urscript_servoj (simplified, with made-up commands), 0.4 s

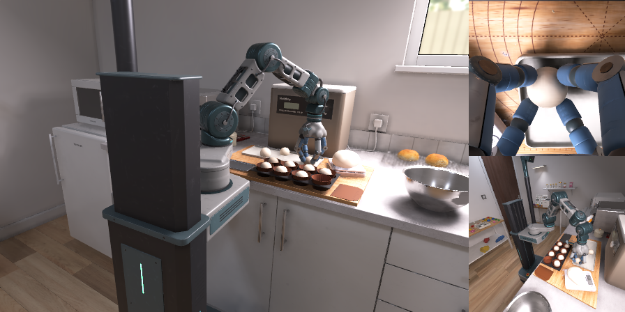R joints -20 56 32 92 0 55 -77, 562 -192 899, 0 0 -100, 75 66 0, 37, tips 0 -27 157, 28 0 157, 0 29 158, -28 0 157. Torso joints 581. Base. Camera -632 -446 1281, 85 43 -31, 46 -89 2
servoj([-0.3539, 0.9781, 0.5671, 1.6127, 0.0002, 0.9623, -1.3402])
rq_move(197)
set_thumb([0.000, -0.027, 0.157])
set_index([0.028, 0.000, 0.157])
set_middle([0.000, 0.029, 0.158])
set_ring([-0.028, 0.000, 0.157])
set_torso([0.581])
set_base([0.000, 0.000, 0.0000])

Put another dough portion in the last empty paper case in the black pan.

servoj([-0.3388, 0.9861, 0.4729, 1.6180, 0.0000, 1.0509, -1.3632])
rq_move(220)
set_thumb([0.000, -0.024, 0.156])
set_index([0.024, 0.000, 0.156])
set_middle([0.000, 0.024, 0.156])
set_ring([-0.024, 0.000, 0.156])
